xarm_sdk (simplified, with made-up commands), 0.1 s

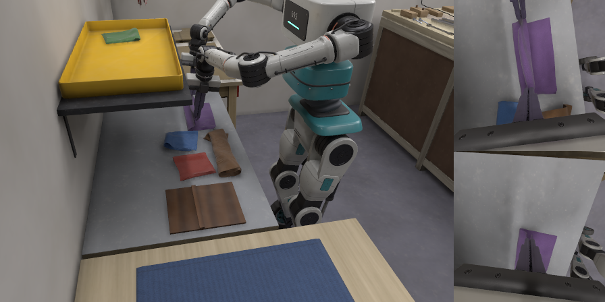R 467 -309 71, 17 13 -98, -99 2 -17, 2. L 478 -103 71, 16 -15 -98, -99 2 -16, 2. Base. Camera 657 1172 756, -19 -80 -56, -97 22 1
right.set_servo_cartesian([467.1, -309.2, 70.6, -170.4, 7.7, -90.1])
right.set_gripper_position(14)
left.set_servo_cartesian([478.2, -103.3, 70.9, -170.5, -8.1, -92.3])
left.set_gripper_position(13)
base.move(0.0, 0.0, 0.0)

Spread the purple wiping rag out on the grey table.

right.set_servo_cartesian([456.8, -308.7, 59.7, -175.0, 7.7, -90.7])
right.set_gripper_position(0)
left.set_servo_cartesian([467.9, -102.8, 60.0, -175.1, -8.2, -91.6])
left.set_gripper_position(0)
